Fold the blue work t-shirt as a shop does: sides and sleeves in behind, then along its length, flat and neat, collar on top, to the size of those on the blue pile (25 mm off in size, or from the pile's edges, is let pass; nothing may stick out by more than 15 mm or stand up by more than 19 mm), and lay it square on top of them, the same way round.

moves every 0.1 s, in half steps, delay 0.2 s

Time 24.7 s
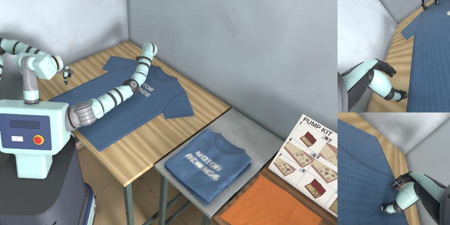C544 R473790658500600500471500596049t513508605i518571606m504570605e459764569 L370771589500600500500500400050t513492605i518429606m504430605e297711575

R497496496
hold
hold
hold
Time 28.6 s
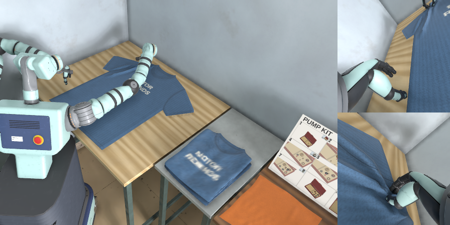C544 R473791658500600500471500596015t513527603i518554604m504556604e459765569 L370771589500600500500500400050t513492605i518429606m504430605e297712575

R498504499t500498501i500501501m500499501
R499504497t500504500i500498500m500499500
R499502497t501514497i500492498m500496499
Rt502522493i500487496m500494498
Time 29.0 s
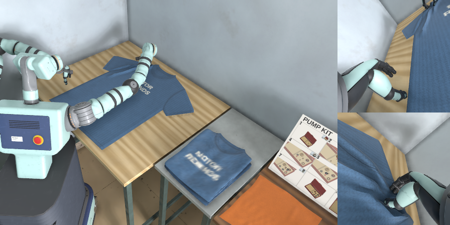C544 R473790658500600500471500596023t513521605i518557606m504556605e459765569 L370771589500600500500500400050t513492605i518429606m504430605e297712575

Rt502522492i499487495m500493497
Rt502515494i499490496m500495498
Rt502514495i499490497m500495499
Rt503520490i500486494m500493498
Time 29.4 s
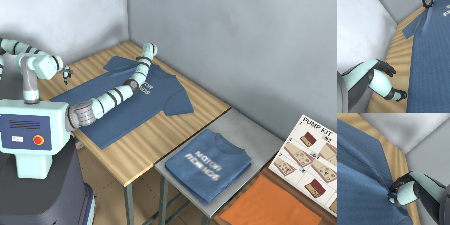C544 R473791658500600500471500596003t513535601i518549604m504552604e459765570 L370771589500600500500500400050t513492605i518429606m504430605e297712575

R497500496
Rt502517492i500487495
Rt501512495i499490497m500495499
R497502496t500509497i499492498m500496499
hold
Rt501511496i499491497m501496499
R497502496t501513494i499490496m501495498
Rt502521489i498484493m501492496
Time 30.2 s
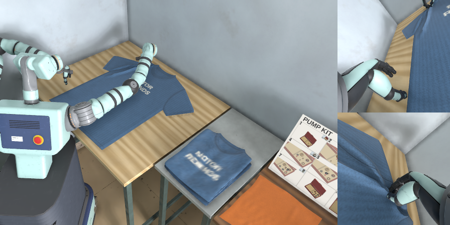C544 R473791658500600500471499596002t514535603i518549605m503550605e459765569 L370771589500600500500500400050t513492605i518429606m504430605e297712575

Rt503524487i498482492m500491496
Rt503525486i499481491m500491496
Ri500481491m500491496
R497500496t502526486m500490496
hold
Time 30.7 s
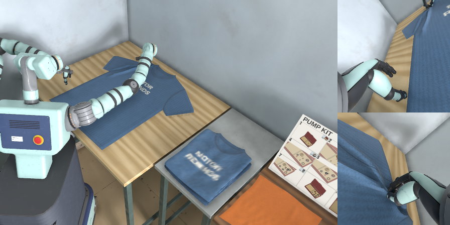C544 R473791658500600500471500596001t515535603i521548604m503549604e459765569 L370771589500600500500500400050t513492605i518429606m504430605e297712575

R497502496t503527485i498481491
Rt504527485m501490495
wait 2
R498498495
R496494494
R493484492
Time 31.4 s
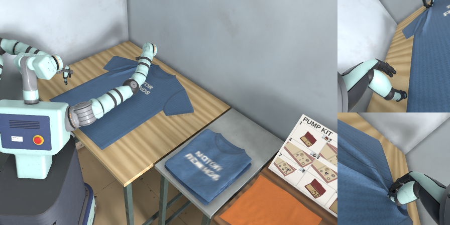C544 R473790658500600500471500596001t513535603i518548605m502549605e459765569 L370771589500600500500500400050t513492605i518429606m504430605e297712575

R490474488498502499500
R487464485i499480490
R485460481
R482458478
